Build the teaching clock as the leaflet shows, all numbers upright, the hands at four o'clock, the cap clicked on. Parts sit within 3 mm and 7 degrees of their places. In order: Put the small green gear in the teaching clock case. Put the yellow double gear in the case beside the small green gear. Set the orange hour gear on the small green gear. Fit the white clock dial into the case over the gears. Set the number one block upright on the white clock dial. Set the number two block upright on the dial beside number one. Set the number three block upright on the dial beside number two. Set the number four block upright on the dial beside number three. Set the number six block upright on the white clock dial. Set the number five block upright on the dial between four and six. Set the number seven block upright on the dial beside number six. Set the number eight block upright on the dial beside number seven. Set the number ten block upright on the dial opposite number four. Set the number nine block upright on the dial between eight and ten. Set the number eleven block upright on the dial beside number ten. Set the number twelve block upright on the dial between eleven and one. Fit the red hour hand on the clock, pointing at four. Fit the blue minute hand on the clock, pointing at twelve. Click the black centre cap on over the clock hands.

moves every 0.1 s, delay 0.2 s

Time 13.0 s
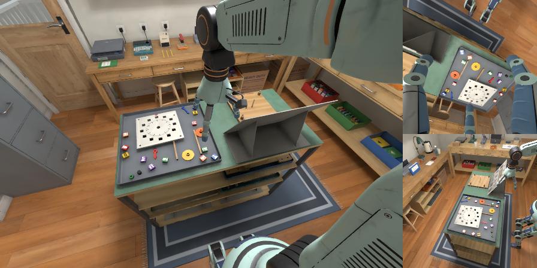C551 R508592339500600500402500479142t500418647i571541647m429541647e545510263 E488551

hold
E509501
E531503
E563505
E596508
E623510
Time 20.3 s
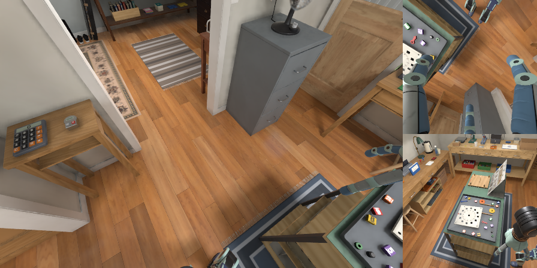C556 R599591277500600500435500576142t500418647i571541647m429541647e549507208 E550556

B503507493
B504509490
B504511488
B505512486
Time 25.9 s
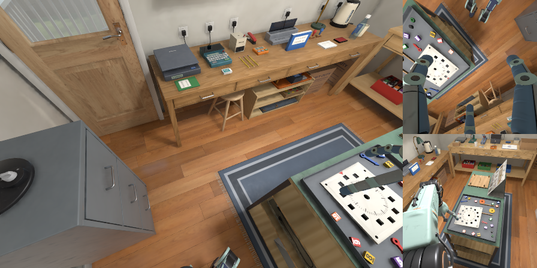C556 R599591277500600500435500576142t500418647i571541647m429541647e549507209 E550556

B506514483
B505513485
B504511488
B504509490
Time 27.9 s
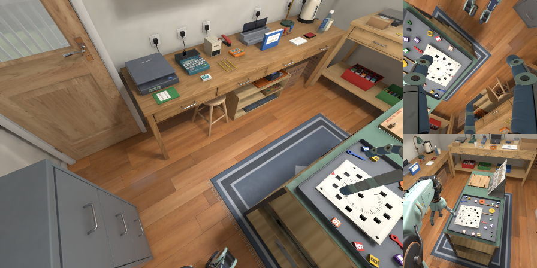C556 R599591277500600500435500576142t500418647i571541647m429541647e549507209 E550556

B500519478
B500521476
B500522474
B500523474
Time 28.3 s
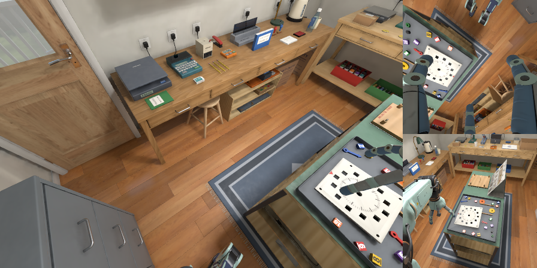C556 R599591277500600500435500576142t500418647i571541647m429541647e549507208 E550556

B500525472
B500526471
B501527468
B501528467
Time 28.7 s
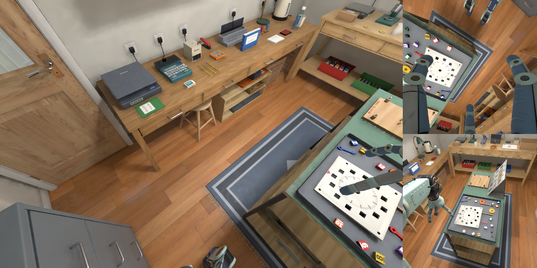C556 R599591277500600500435500576142t500418647i571541647m429541647e549507208 E550556

B500530466
B500531465
B501532464
B501533462
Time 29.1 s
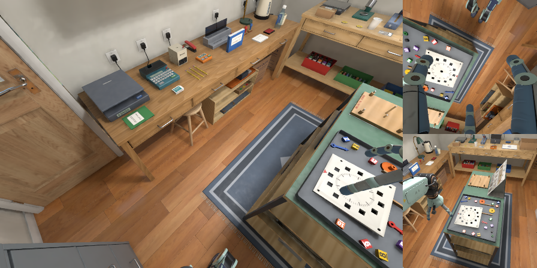C556 R599591277499600500435499576142t500418647i571541647m429541647e549507208 E550556

B501534461
B501534461
B501535459
B500536458
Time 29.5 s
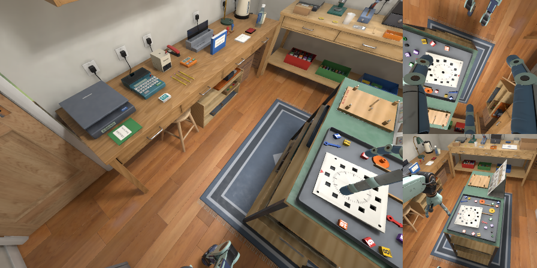C556 R599591277500600500435500576142t500418647i571541647m429541647e549507208 E550556

B500537458
B501538456
B501539455
B501539456
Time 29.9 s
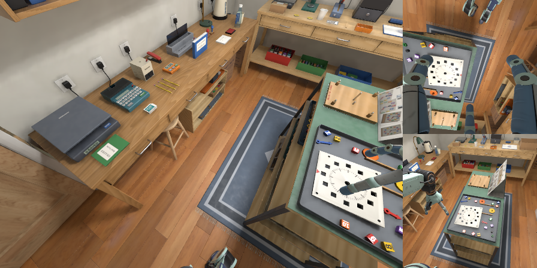C556 R599591277500600500435499576142t500418647i571541647m429541647e549507209 E550556

B501539456
B501539454
B501540454
B501540454
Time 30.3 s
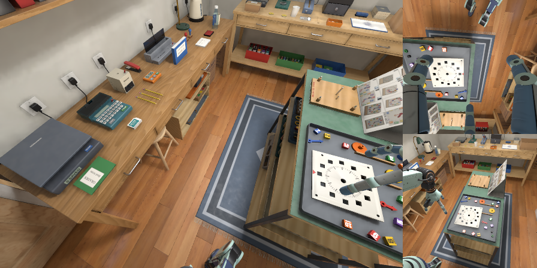C556 R599591277500600500435500576142t500418647i571541647m429541647e548507210 E550556

B501541453
B501541453
B502541453
B502541452
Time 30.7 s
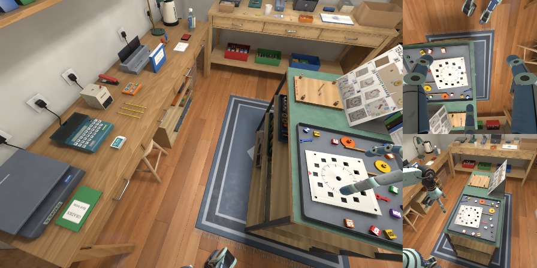C556 R599591277500600500435500576142t500418647i571541647m429541647e549507208 E550556

B501541453
B501541453
B501541453
B501540454
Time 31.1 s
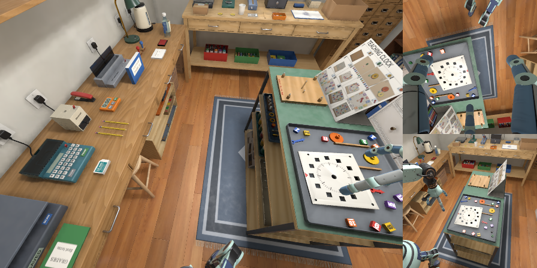C556 R599591277500600500435500576142t500418647i571541647m429541647e549507208 E550556

B501541453
B501540454
B501539455
B501539456
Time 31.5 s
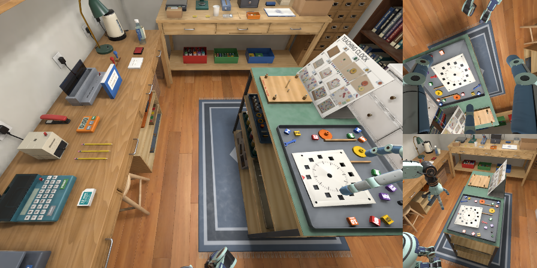C556 R599591277500600500435500576142t500418647i571541647m429541647e549507208 E550556

B501539456
B501537457
B501537457
B501536458
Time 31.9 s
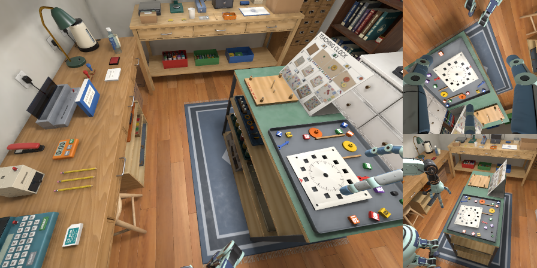C556 R599591277500600500435500576142t500418647i571541647m429541647e548507210 E550556

B501535459
B500535460
B500534461
B501533462
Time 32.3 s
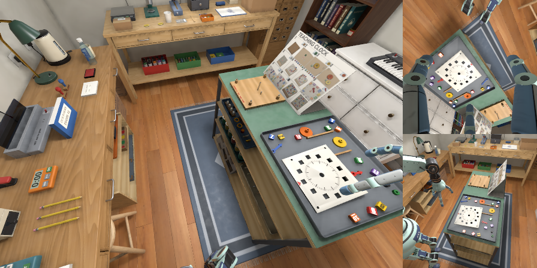C556 R599591277500600500435500576142t500418647i571541647m429541647e549507208 E550556

B501532463
B500531464
B500530466
B500529467
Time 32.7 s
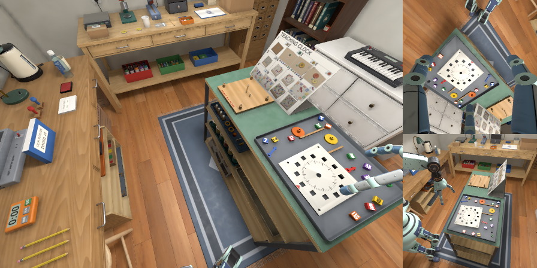C556 R599591277500600500435500576142t500418647i571541647m429541647e549507208 E550556

B501527469
B501525471
B500524472
B500523474
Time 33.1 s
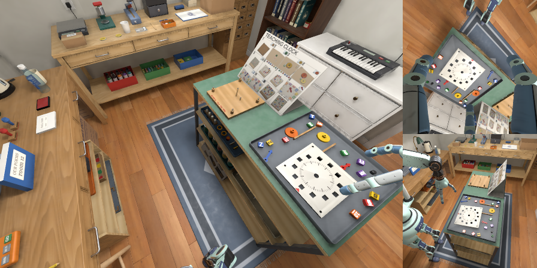C556 R599591277500600500435500576142t500418647i571541647m429541647e550507208 E550556

B500522475
B500521476
B500519478
B500517480
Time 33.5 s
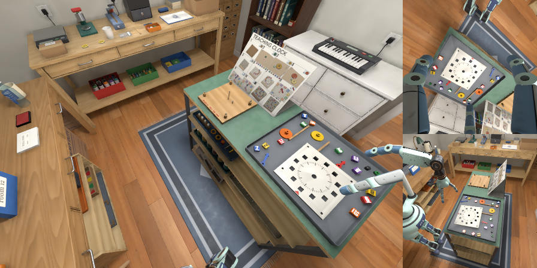C556 R599591277500600500435500576142t500418647i571541647m429541647e550507208 E550556

B500516482
B500514484
B500513485
B500512486
